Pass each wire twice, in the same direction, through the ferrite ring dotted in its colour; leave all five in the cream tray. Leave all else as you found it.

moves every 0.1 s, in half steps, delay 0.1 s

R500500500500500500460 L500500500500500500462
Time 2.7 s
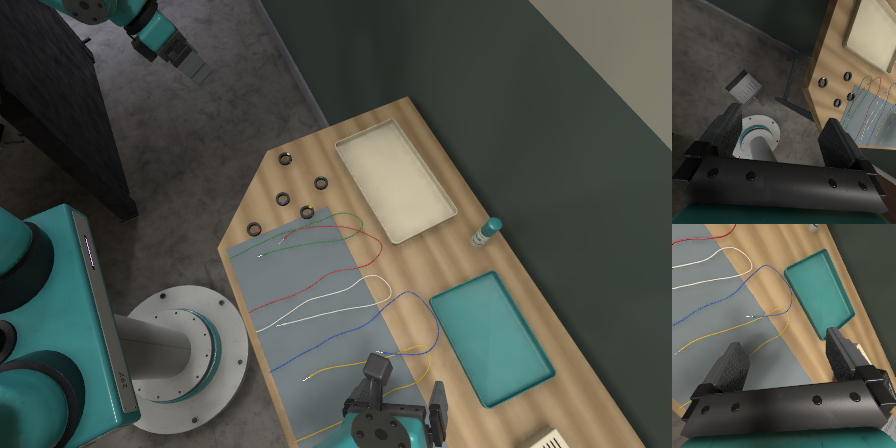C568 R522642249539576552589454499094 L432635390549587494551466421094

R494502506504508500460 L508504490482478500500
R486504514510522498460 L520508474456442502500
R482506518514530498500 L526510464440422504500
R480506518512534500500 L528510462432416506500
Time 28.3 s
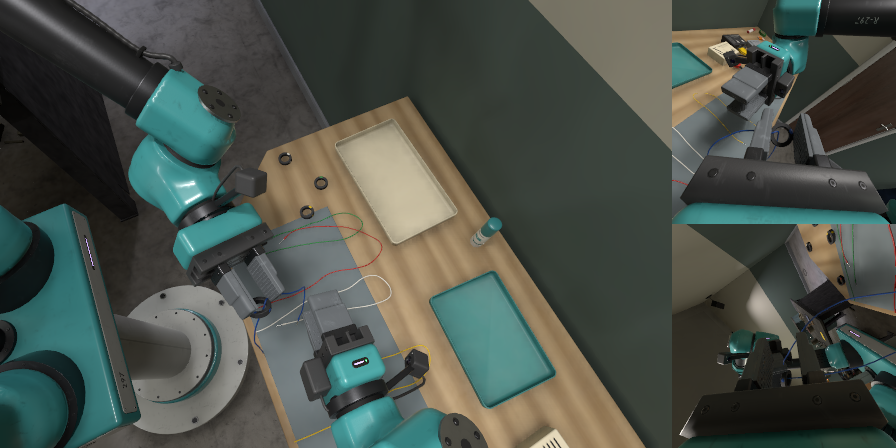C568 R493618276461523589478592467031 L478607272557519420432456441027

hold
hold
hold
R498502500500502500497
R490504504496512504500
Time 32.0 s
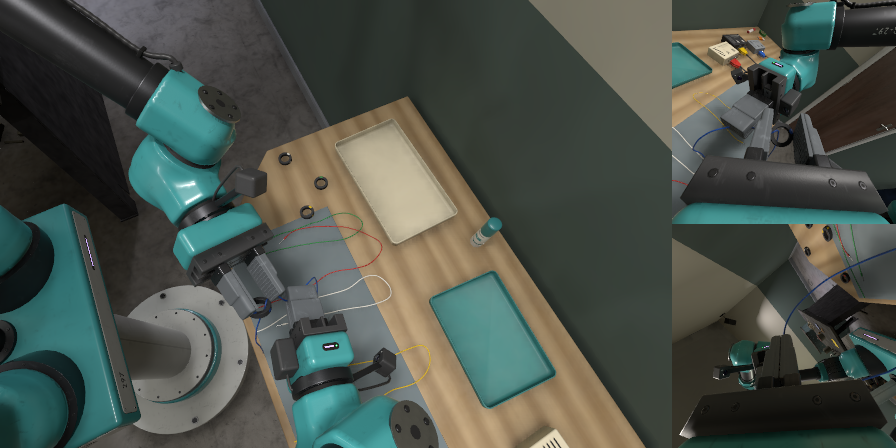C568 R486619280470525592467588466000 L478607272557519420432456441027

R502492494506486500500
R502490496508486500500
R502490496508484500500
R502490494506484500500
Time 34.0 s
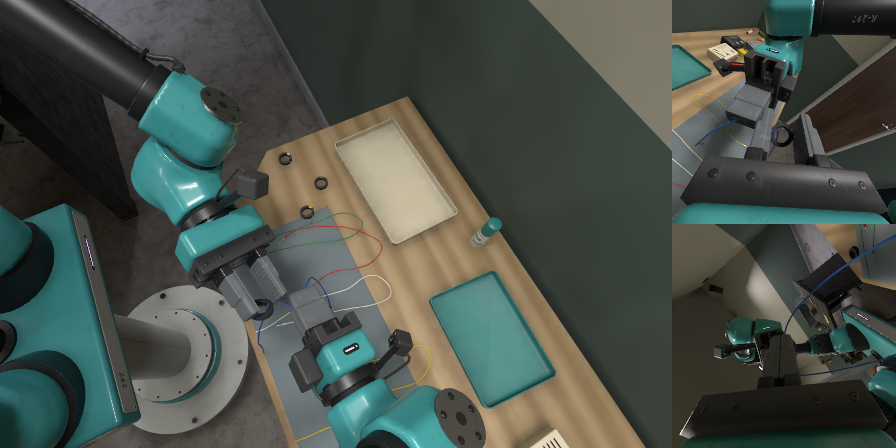C568 R487615278450515585473591468000 L479607272557519420432457441027

hold
hold
hold
hold
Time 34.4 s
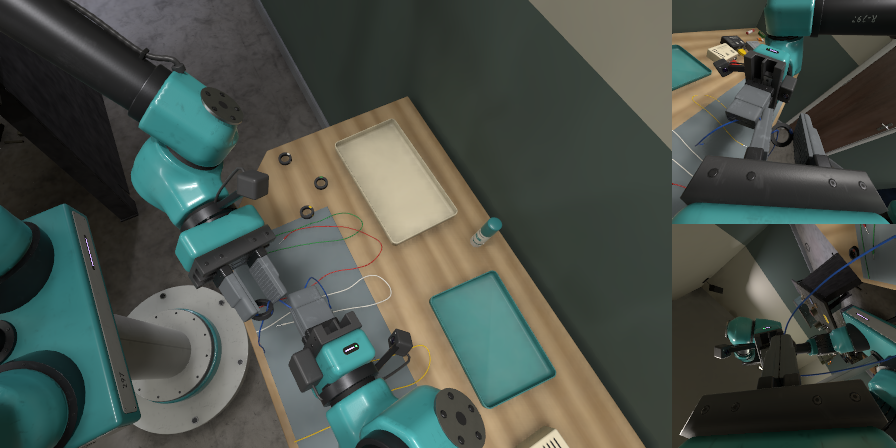C568 R487615278450515585473591468000 L479607272557519420432457441027

hold
hold
hold
hold
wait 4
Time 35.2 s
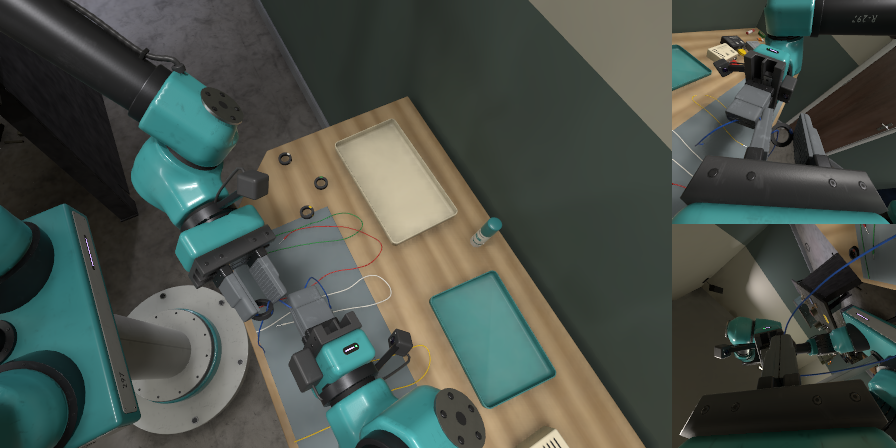C568 R487615278450515585473591468000 L479607272557519420432457441027

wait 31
R500500498
R502500496
hold
R504500496
R504502494
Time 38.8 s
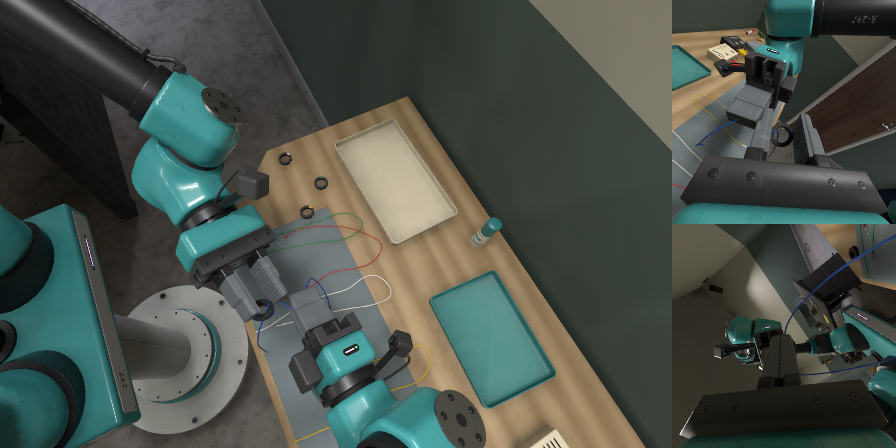C568 R487615278450515585473591468000 L479607271557519420432457441027

R504502494
R506500494
R506500494
R506502492
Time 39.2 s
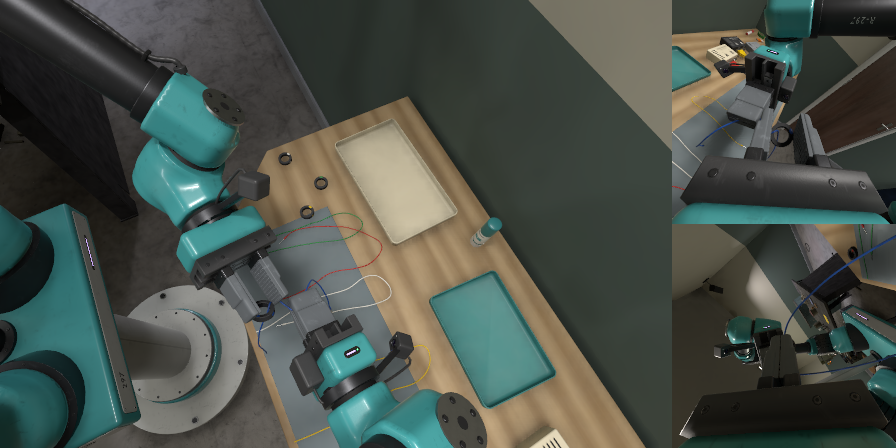C568 R487616277450515585473591468000 L479607271557518420431457441027

R508502492
R508500492
R508500490
R508502490
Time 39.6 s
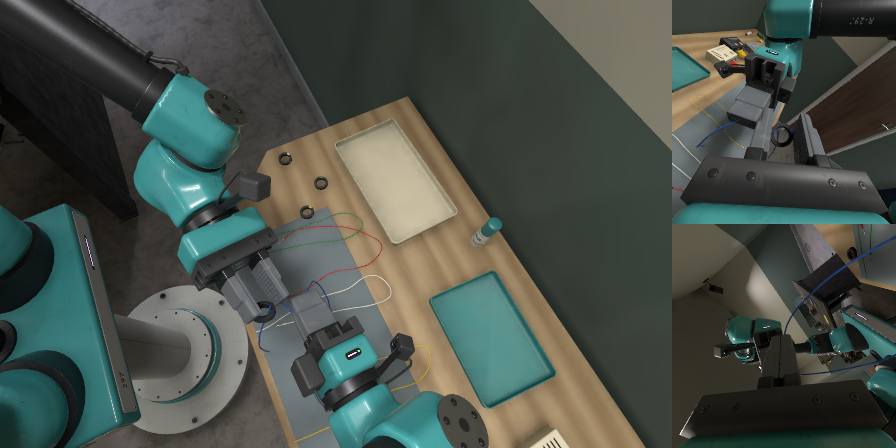C568 R488616277450515585473591468000 L479607271557518420431457442027

R510502490
R510502490
R510502488
R510502488
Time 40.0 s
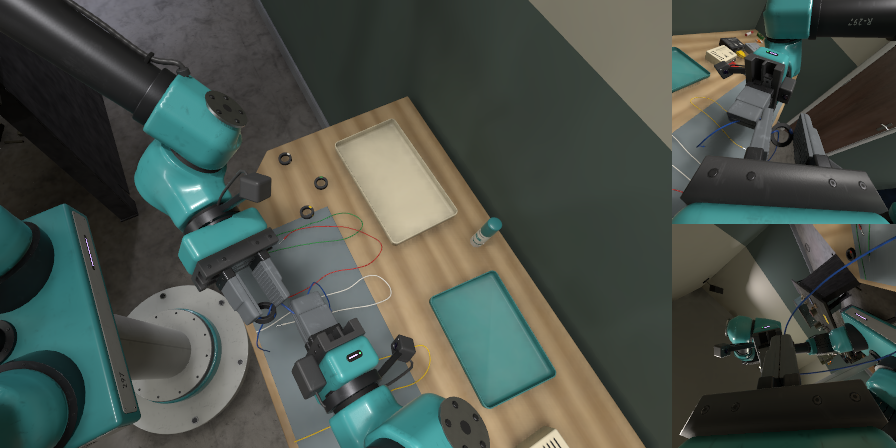C568 R488616276450515585473591468000 L480607271557517420431457442027

R512500488
R512500486
R512502486
R512502488
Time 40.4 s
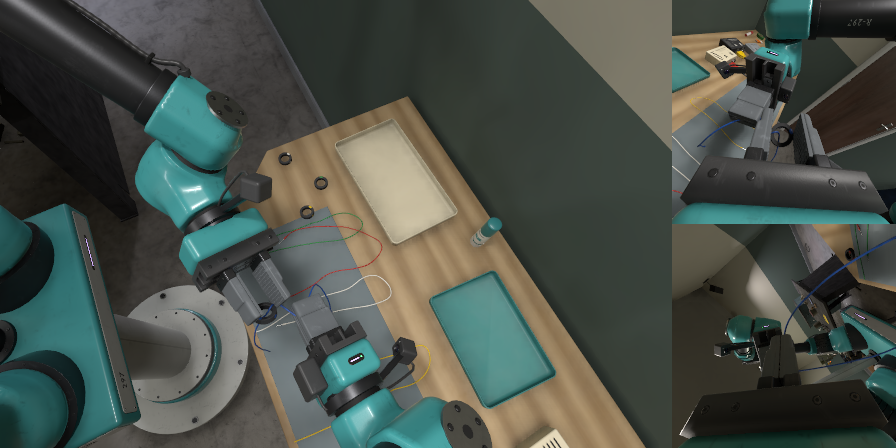C568 R488616276450515585473591468000 L480607270557517420431457442027

R512502488
R512502488
hold
hold
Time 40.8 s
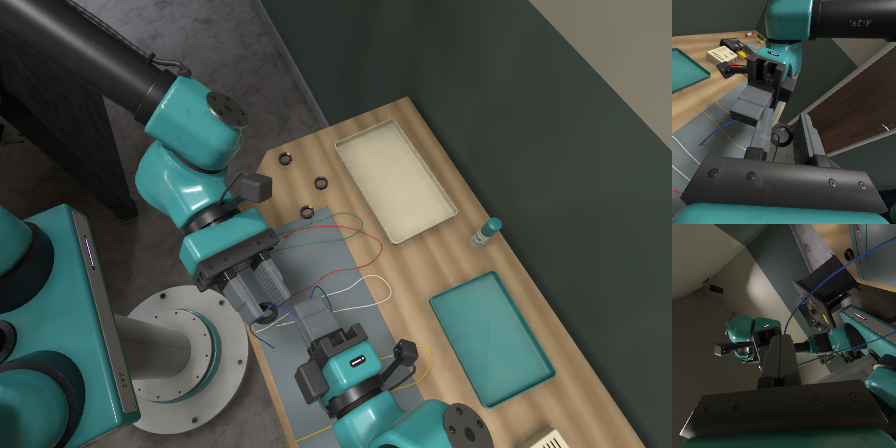C568 R489616275450515585473591468000 L480607270557517420431457442028

hold
hold
hold
R502500496
R492498502
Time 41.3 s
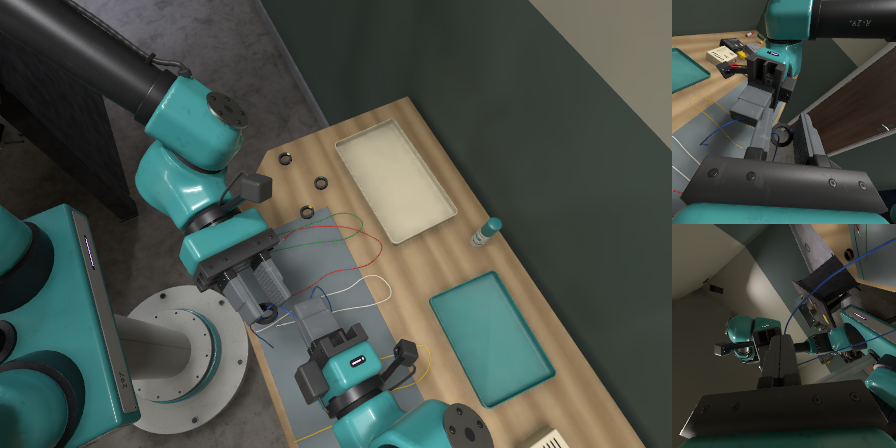C568 R489616275450515585473591468000 L480607270557517420431457442028

R486498506
R486500508 L496500504502500500500
R486508508502500504500 L496500500506500494500
R488520506 L496502498510500486500
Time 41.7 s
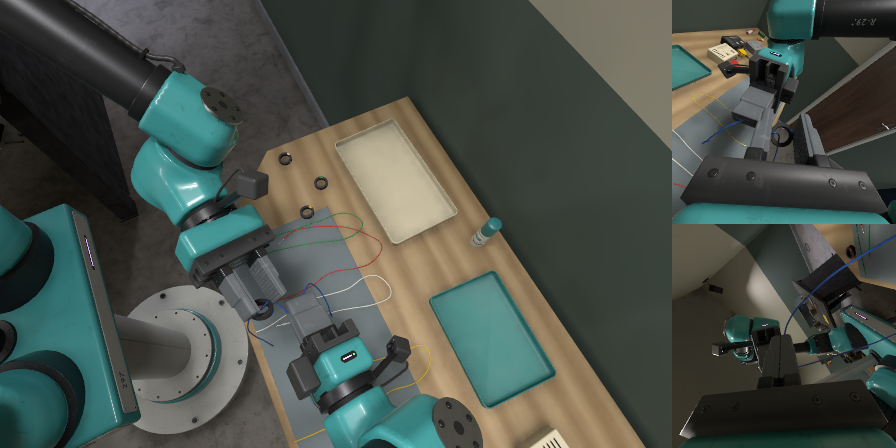C568 R486616277450515585473591468000 L479607272557519420431457441027

R488526508502502506500 L498502496512500482500
R486522512502502506500 L498502498512500482500
R484516514502502506500 L498502498512500482500
R484512514502502504500 L496502498512500482500
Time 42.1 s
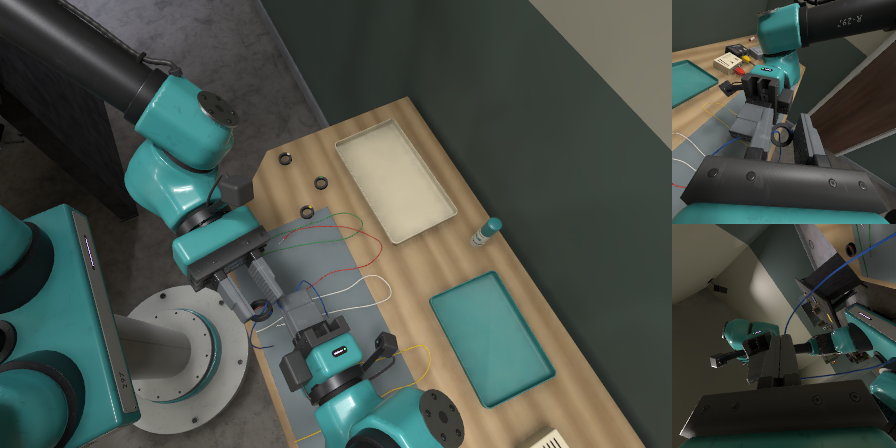C568 R483621278450512586469590470000 L478607271559519422427471438027

R484508514502502504500 L496502498512500484500
R482504512502502506500 L496502498512500484500
R482500512502502504500 L498500498512500484500
R482496510502502504500 L498500498510500486500
